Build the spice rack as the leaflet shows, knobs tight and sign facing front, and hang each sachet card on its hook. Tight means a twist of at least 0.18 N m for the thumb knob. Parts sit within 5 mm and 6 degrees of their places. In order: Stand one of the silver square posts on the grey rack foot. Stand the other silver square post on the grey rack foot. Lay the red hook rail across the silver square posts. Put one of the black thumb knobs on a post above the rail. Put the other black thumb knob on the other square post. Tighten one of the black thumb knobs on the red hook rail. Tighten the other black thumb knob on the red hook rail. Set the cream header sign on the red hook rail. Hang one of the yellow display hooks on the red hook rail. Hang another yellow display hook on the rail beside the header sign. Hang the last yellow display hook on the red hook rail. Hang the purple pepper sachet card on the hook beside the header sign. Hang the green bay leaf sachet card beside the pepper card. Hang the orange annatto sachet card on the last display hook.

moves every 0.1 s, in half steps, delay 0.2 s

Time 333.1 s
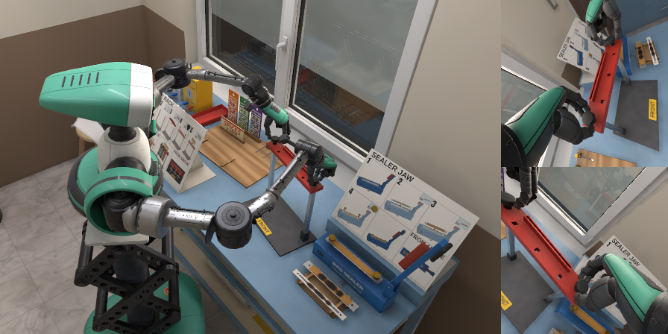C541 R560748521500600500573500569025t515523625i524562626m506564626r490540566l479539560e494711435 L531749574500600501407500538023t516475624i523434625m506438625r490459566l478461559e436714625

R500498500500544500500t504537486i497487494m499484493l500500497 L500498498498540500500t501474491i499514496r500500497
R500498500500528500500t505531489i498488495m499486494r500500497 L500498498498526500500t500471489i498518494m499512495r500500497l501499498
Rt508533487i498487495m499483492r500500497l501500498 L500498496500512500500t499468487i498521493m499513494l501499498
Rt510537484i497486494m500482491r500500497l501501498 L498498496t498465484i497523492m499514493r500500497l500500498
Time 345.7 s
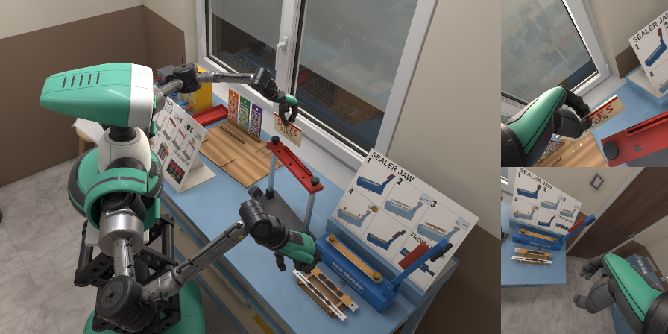C541 R531713408501600499599500517038t515521624i523573626m506573625r490540566l479539559e440709377 L545735579509599490414503449000t515461624i523447625m507448625r489457556l478458551e451715616

L519466391500506498500
L507480396498506498500
L500496416
L499506442500504498500
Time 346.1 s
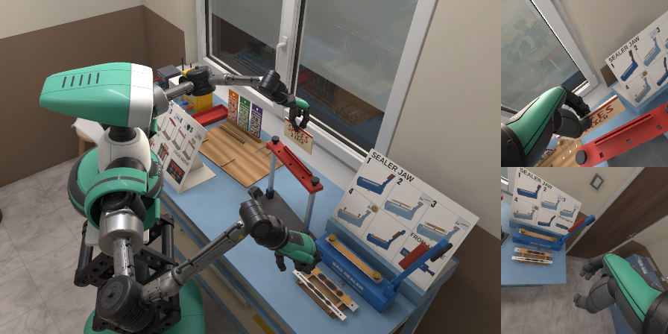C541 R531713408501600499599500517038t515521624i523573626m506573625r490540566l479539559e439709377 L549727557511599489412504453000t515461624i523447625m507448625r489457555l478458551e462710604

L499512470
L499512488
L500508498498500500500
hold
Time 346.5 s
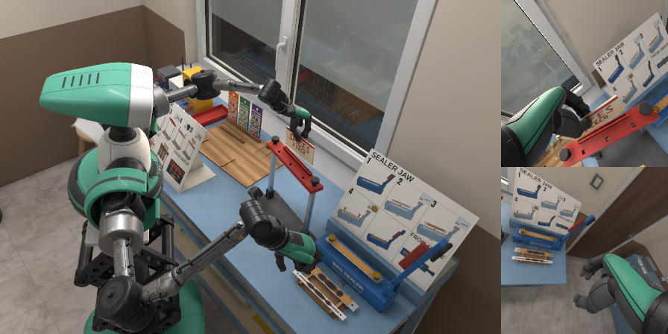C541 R531713408500600499599500517038t515521624i523573626m506573625r490540566l479539559e439709377 L549729548511599489411505454000t515461624i523447625m507448625r489457555l478458551e465711601

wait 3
L500500500
L500504500
L500506498502502498500
L500510498
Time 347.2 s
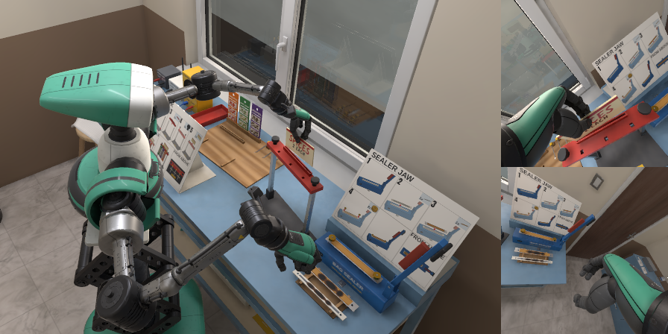C541 R531713408501600499599500517038t515521624i523573626m506573625r490540566l479539559e439709377 L549730548511599488411505454000t515461624i523447625m507448625r489457555l478458551e465712601

L500510500502502498500
L500510500i499507497m498511494
L498510502
L498512502502500500500
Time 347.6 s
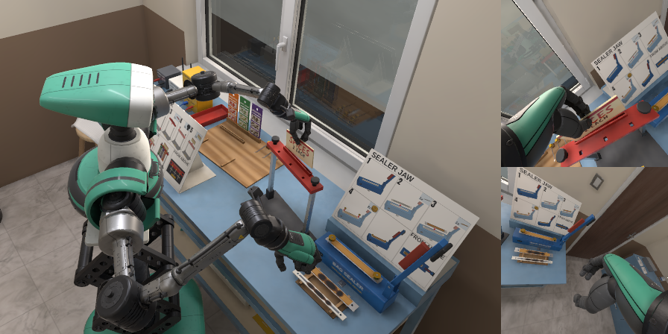C541 R531713408501600499599500517038t515521624i523573626m506573625r490540566l479539559e439709377 L549732548512599489411506456000t515461624i523447625m507448625r489457555l478458551e465713601

L498510504504500502500
L498510502508500504500
L498508500510500506500
L500510496510500506500
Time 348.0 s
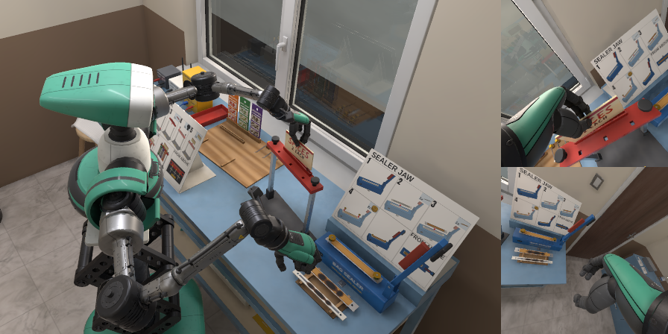C541 R531713408501600499599500517038t515521624i523573626m506573625r490540566l479539559e439709377 L549734549511599491411506456000t515461624i524447625m505448625r489457555l478458551e465713601

L504510494510500506500e511488483
L504514494508500506500
L500500502498500500500
L498498504
